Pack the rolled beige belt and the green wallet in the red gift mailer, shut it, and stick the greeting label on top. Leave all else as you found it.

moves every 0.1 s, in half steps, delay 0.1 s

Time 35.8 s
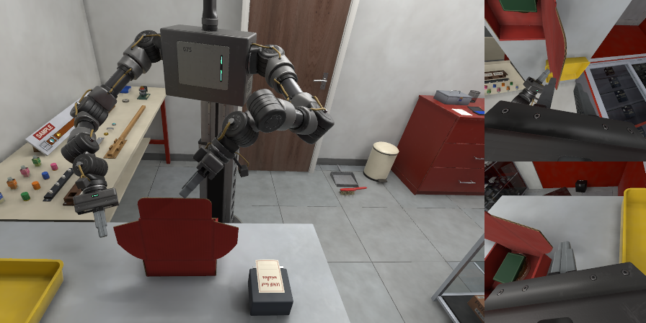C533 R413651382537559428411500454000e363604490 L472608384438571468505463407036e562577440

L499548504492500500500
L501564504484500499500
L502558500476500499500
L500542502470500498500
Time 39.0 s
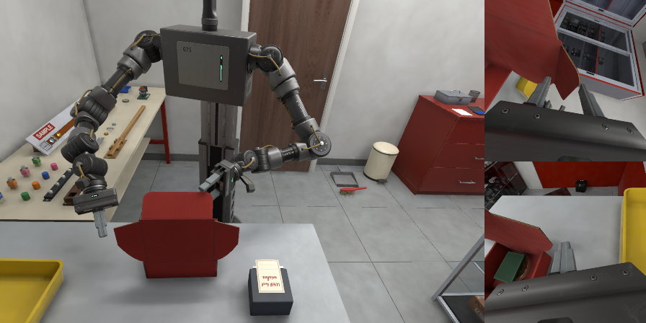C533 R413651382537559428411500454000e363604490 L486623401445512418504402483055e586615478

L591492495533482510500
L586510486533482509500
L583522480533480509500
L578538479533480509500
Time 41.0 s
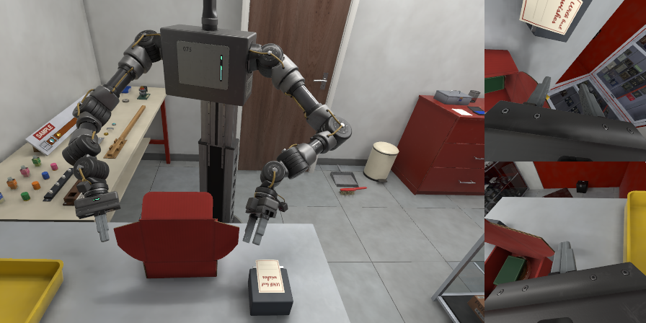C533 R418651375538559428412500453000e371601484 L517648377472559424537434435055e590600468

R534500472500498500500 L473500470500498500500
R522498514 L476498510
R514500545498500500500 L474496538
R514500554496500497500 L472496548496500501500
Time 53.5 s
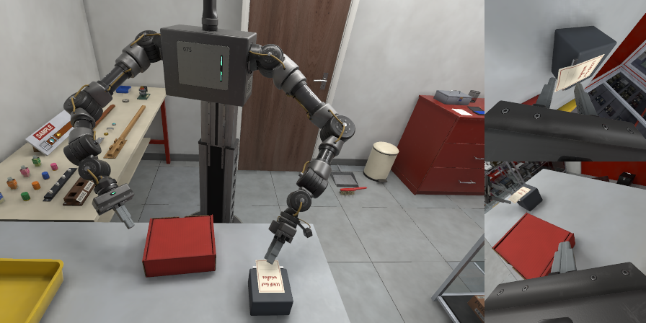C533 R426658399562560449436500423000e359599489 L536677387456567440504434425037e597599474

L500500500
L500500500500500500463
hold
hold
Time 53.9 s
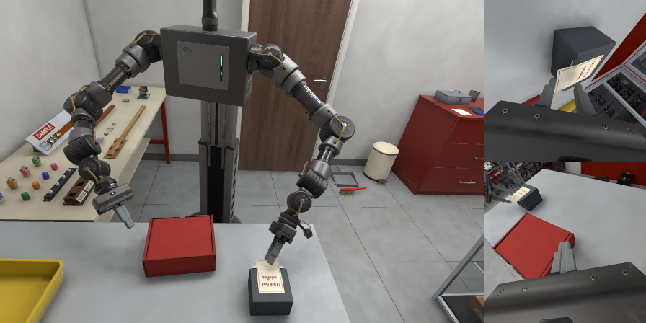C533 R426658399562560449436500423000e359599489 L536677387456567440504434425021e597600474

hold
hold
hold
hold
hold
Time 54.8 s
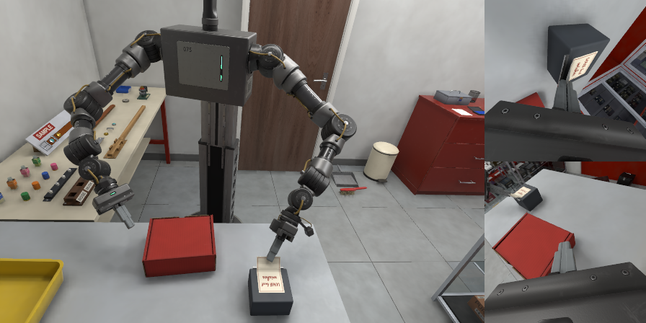C533 R426658399562560449436500423000e359599490 L536672384456567440504435424000e598597473

L501440464
L501444464
L501444464
L502454470
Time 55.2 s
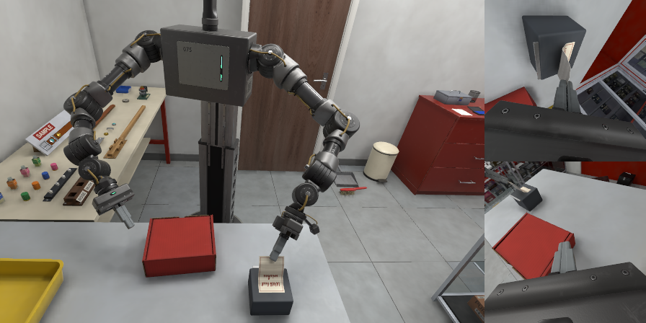C533 R426657399562560449436500423000e359599489 L536661377456567440504435424000e598592469

L501454472
L498458479
L476458489500500502500
L449460502498498502500
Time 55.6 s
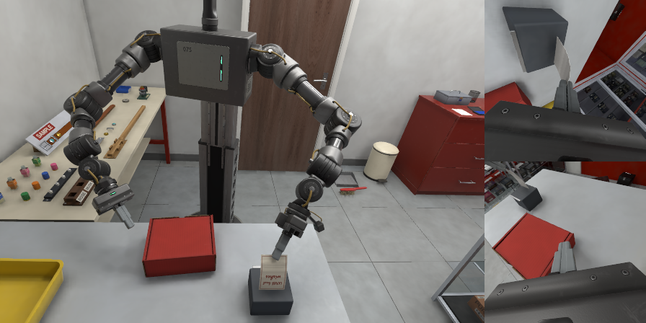C533 R426658399562560449436500423000e359599489 L535652372456567440504434425000e597589466

L419462517496498501500e488498487
L402462530496496501500
L393466536497496504500
L394474540498496502500
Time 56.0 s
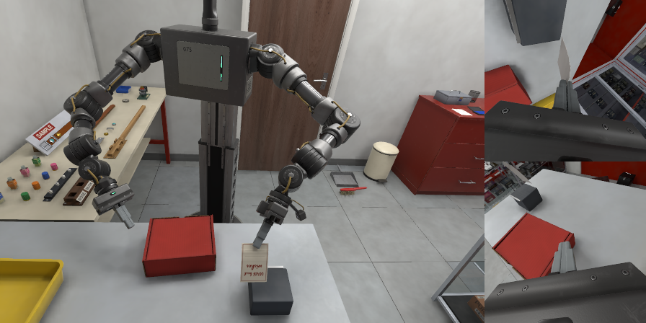C533 R426658399562560449436500423000e359599489 L516644377457564437507433426000e593590463

L393478544
L393482546500496500500
L395490547e443524470
L392498550500496500500e434528471
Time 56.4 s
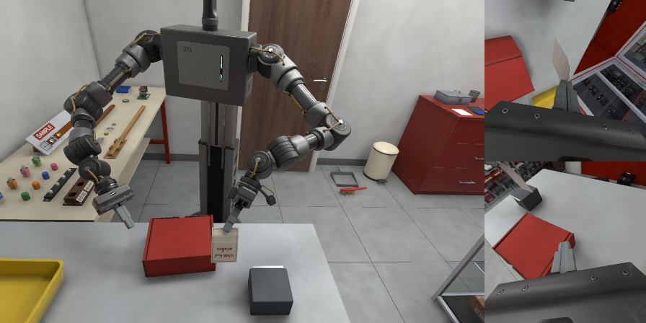C533 R427658399562560449436500423000e359599489 L495641387458564436509432427000e583595458

L396510551502496500500e428532474
L396520553502496500500e421538478
L405532549502496498500
L414538542502496498500
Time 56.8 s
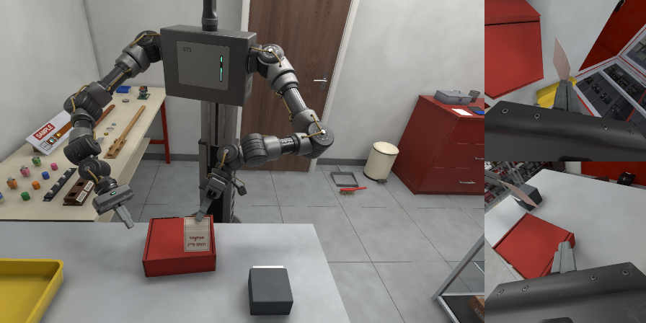C533 R426658399562560449436500423000e359599489 L474644397460565435511433426000e568602453

L432536534502496498500
L450526525502498498500
L473516515502498498500
hold
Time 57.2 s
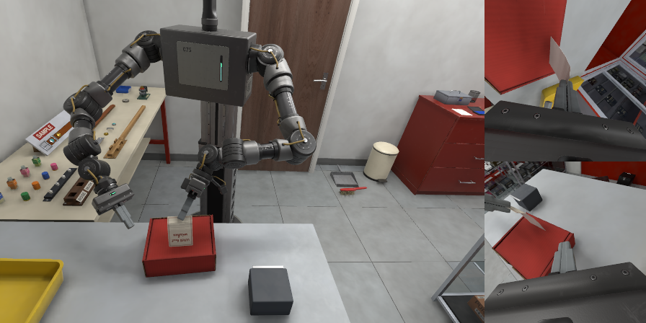C533 R426658399562560449436500423000e359599489 L463650402463567435512434426000e557608453

hold
hold
hold
R519514496 L498508510
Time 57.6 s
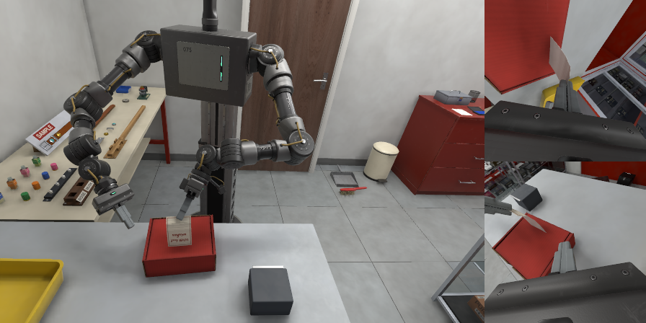C533 R426658399562560449436500423000e359599489 L463650402463567435512434425000e557608453

R540528492 L496516520
R564542486 L497520526
R573546484 L499518528
R574546484500498500500 L498522532
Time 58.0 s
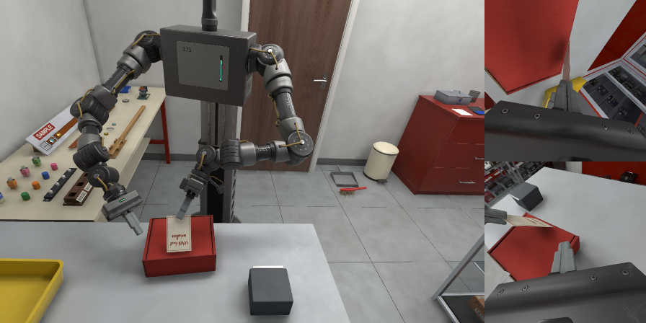C533 R437665396562560449436500423000e369603485 L462654407463567435512434425000e558610455

R562542488 L495526534
R540534492 L493530535
R523532496 L493534535
R507526497 L494538529
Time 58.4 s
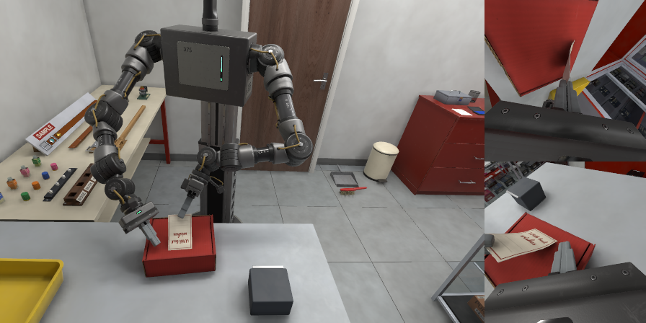C533 R447673394562560450437500422000e381606482 L461660414463567435512434425000e558612457

R502522500 L495542526
R500512502 L496544520
R502506502 L497542514e492502500
L498540508e492502500
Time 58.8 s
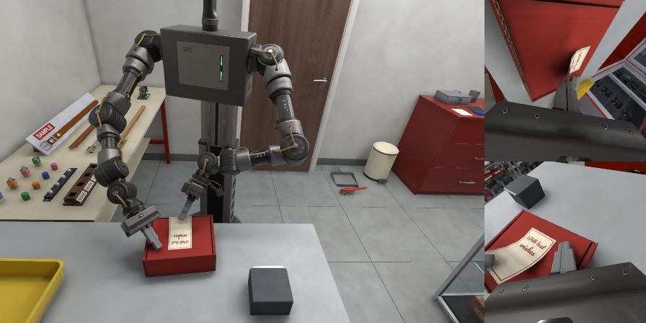C533 R447675394562559449437500422000e383607482 L460669418463567435512434425000e556613457

L499532506500500500513
R498506500 L499520504
hold
hold
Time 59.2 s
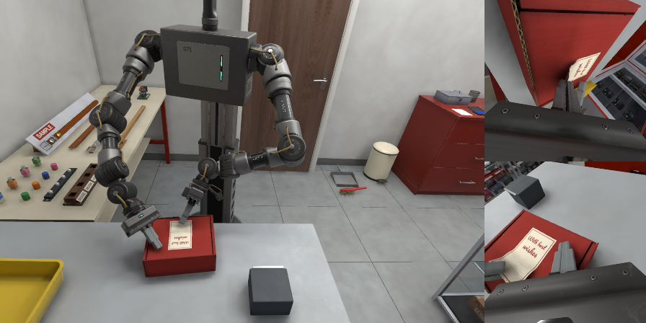C533 R448675394563559449437500422000e383607482 L460673419463566435512434426013e555614457

L500500502500500500503
L497498516
L498496530
L505494536500504500500
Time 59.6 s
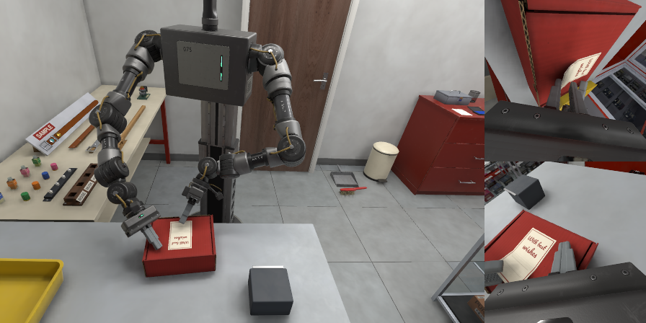C533 R448675394563559449437500422000e383607482 L460672422462566435512434426016e555614458

L520496532500506500500
L540496522500510500500
R500504500 L559496512500512500500
R504494501 L566496505500514500500
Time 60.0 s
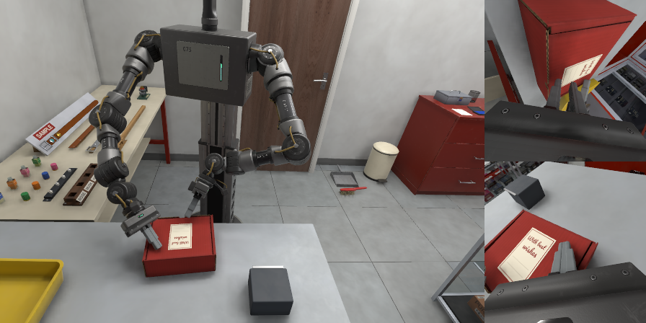C533 R447675394563559449437500422000e383607482 L467671428459566438507434425016e564611458

R510484502 L562498504500514500500e568466505
R526484505 L546506503500510500500
R541494508 L528512503502506500500
R549500512 L512518502
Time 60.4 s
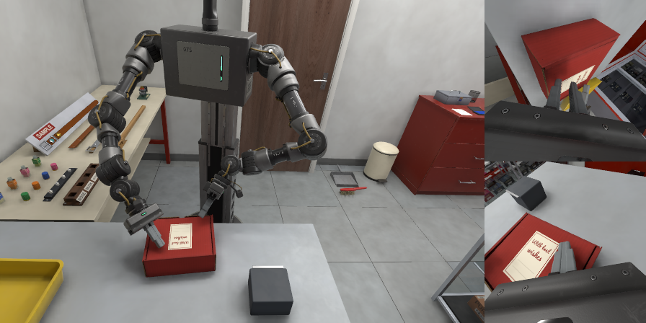C533 R452673395562560450437500422000e384607482 L477672428454567441501434425016e574606460

R543502508 L506518499
R527502505 L500512500
L500506500
hold
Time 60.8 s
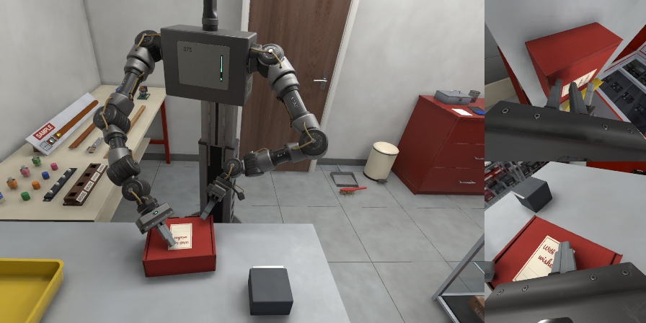C533 R459673396562560450437500422000e387608482 L478674428454567442501435424016e574607460

hold
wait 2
R498500498
R499500496
hold
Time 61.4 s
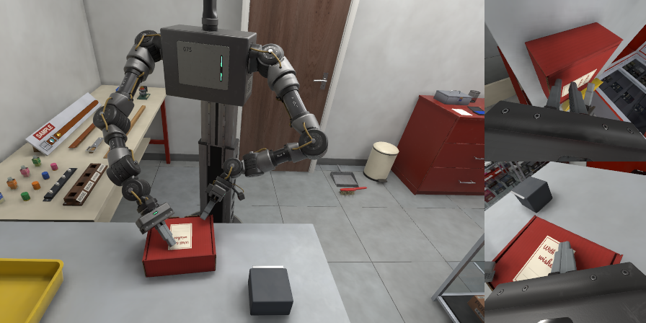C533 R458673396562560450437500422000e387608482 L478674428454567441501435424016e574607460

hold
hold
R500504500
R500508500
R500512500
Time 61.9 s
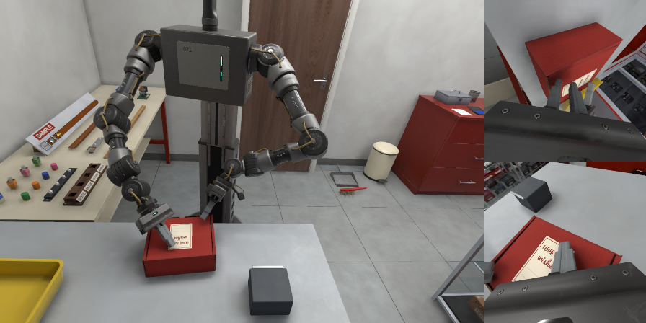C533 R458674396562560450437500422000e387608482 L478674428454567441501435424016e574607460

R498512498
R500512500
R500512500
R497512516
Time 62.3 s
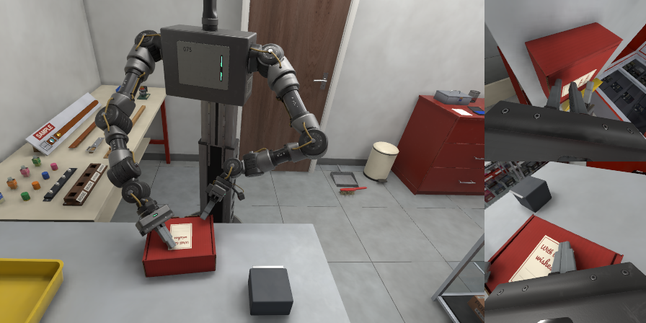C533 R459675395563559449437500422000e389608482 L478674428454566441502434425016e574607460

R492512539
R488514561
R485512575
R486512581
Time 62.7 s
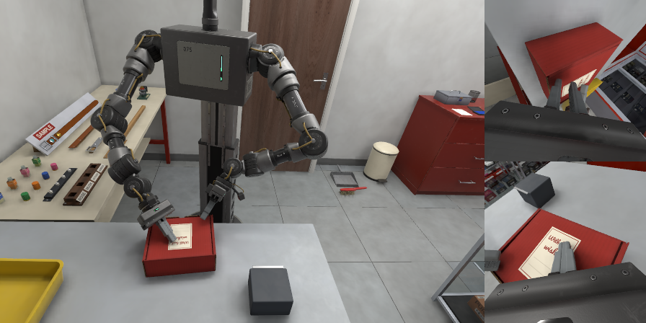C533 R457675406563559449437500422000e378613489 L478674428454566441502434425016e574607461

R486512581
R503510566
R531510541
R542510502
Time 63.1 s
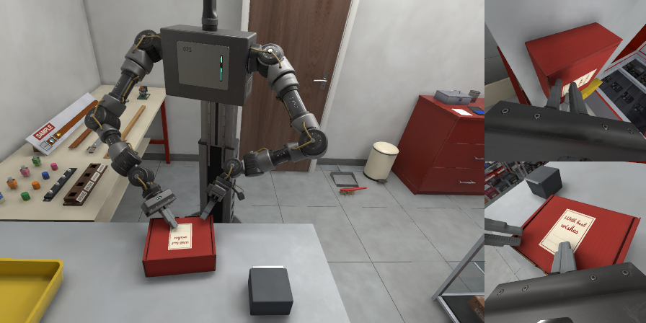C533 R458675419562559449437500423000e371616496 L478674428454566441501434425016e574607461

R534510460
R518510430
R511510423
R513512423
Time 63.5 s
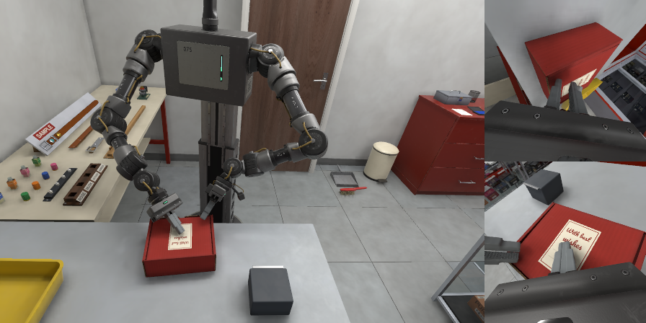C533 R463675407563559449437500422000e381613488 L478674428454566441502434425016e574607460

R517512426
R524514452
R533514498
R526516542
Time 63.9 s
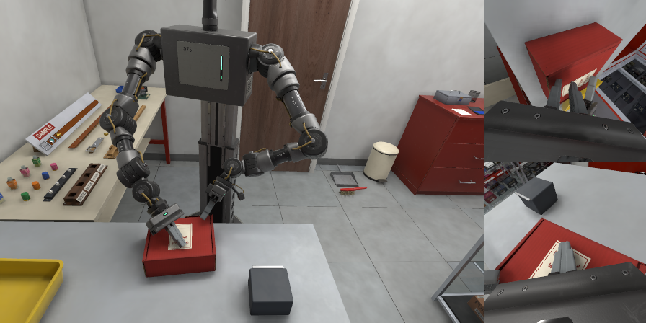C533 R468675398563559449437500422000e393610482 L478674428454566441502434425016e574607460

R507514569
R489514577
R486514581
R488512573
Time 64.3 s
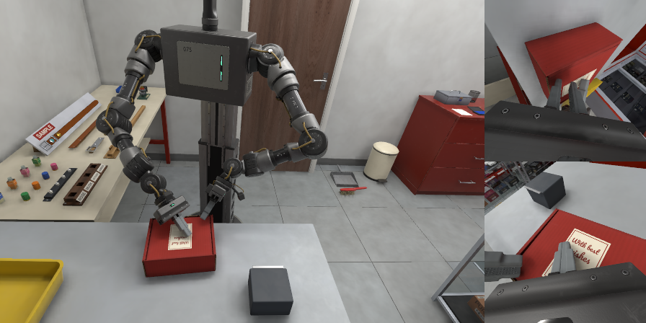C533 R468675412563559449437500422000e382616490 L478674428454566441502434425016e574607461

R490512561
R494510542
R496510522
R498510508
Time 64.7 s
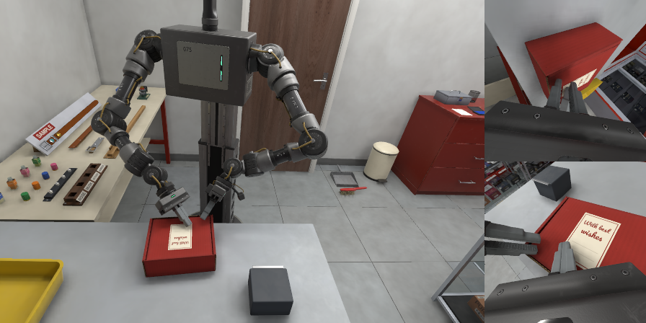C533 R467675421563559449437500422000e376618495 L478674428454566441502434425016e574607460

hold
hold
R493486503 L506482503
R482462507502500502540 L513458505500500500540
R462442509500500502540 L537444499500500500540
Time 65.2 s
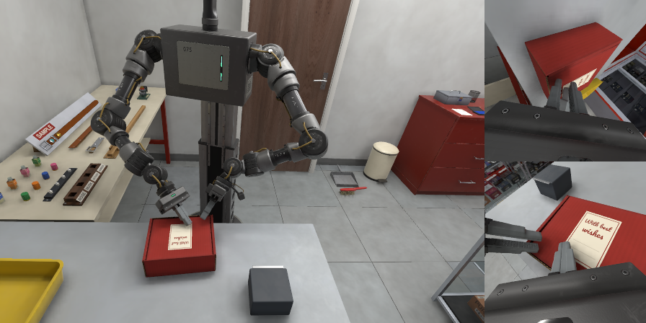C533 R466674422562560449437500422000e373617495 L479672429454567442501435424016e576605460

R439446519500500500540 L562448496500500500540
R418452523500500500540 L584456488500500500540e577438515
R408460525502500500540 L593468486500500500530e579434522
R402464524500500500537 L593474482
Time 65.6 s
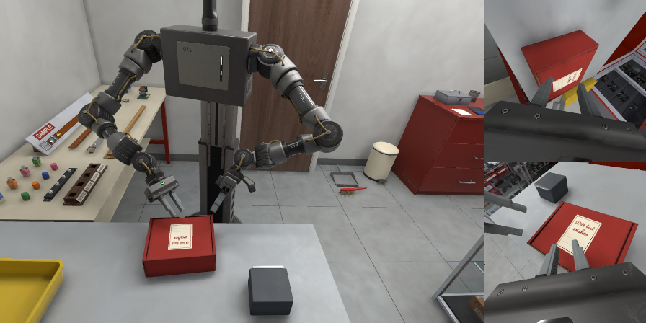C533 R453663426562560449437500423040e358610500 L492662427454567441501434424056e591594463

R402466524 L587478484
R401466525 L570480487
R401466525 L551484492
R404468524 L529492496
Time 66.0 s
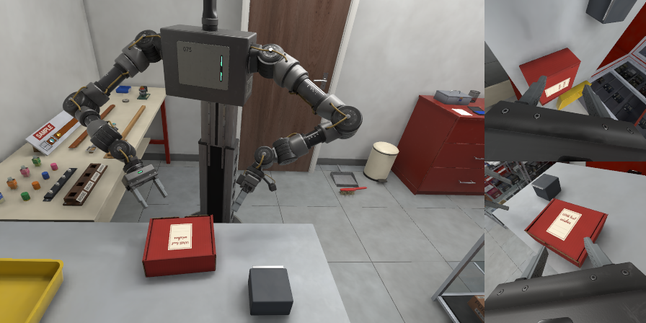C533 R432656431562560449437499423070e342602509 L508658424454567442501435424070e602584469

R415470520
R429476517
R449482512
R472490507
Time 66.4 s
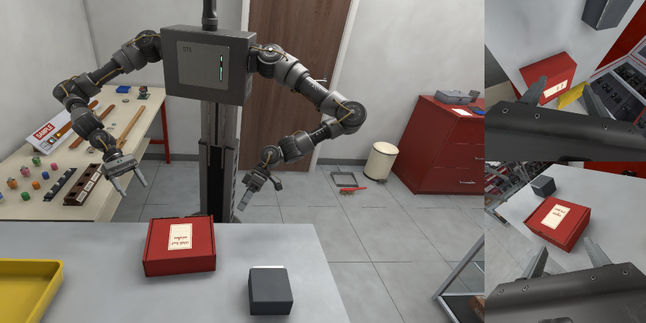C533 R416650435562560449437500423070e332595517 L511657424454567441501435424070e603584470

L500500500
hold
hold
hold
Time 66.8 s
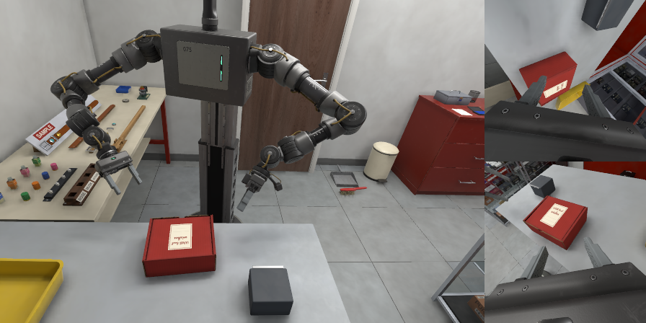C533 R414649435562560449437500423070e331595518 L511657424454567441501435424070e603584470

hold
hold
R500500500
hold
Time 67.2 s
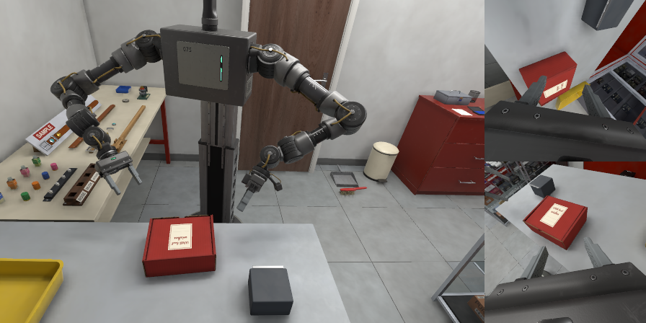C533 R414649435562560449437500423070e331595518 L511657424454567441501435424070e603584470

hold
hold
hold
hold
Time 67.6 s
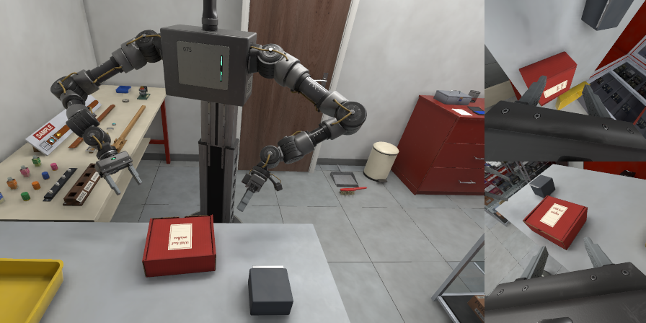C533 R414649435562560449437500423070e331595518 L511657424454567441501435424070e603584470

done
